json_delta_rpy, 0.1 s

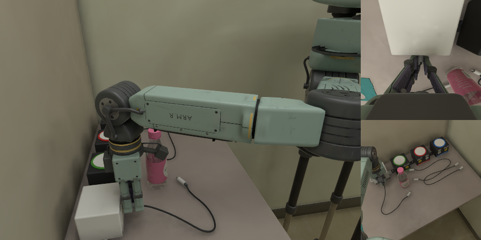R 787 71 52, 0 0 -100, -10 -100 0, 11. Base. Camera 792 509 464, -24 -87 -43, -96 27 -1

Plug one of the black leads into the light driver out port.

{"arm": {"position": {"x": 1.2, "y": -0.3, "z": 0.0}, "rotation": {"roll": 0.1, "pitch": -0.5, "yaw": 0.0}, "grip": 0.00}}
